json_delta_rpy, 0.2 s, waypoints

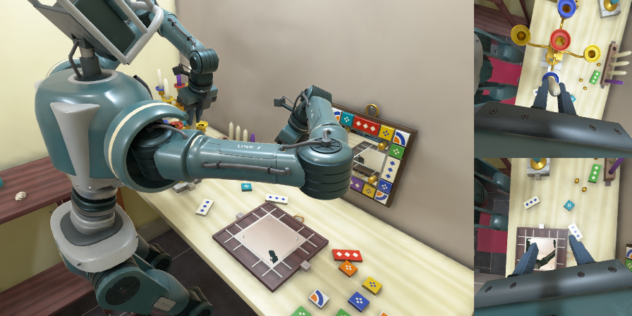R 417 -224 242, -12 41 -90, 96 26 0, 61. L 302 32 300, 1 36 -93, 100 0 1, 18. Base. Camera -180 -712 707, 57 63 -53, 75 -66 1

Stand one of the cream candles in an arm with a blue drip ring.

{"right": {"position": {"x": -0.2, "y": -0.2, "z": 0.0}}, "left": {"position": {"x": 0.7, "y": -0.9, "z": -9.3}, "rotation": {"roll": -0.1, "pitch": 0.0, "yaw": 0.0}, "grip": 0.11}}
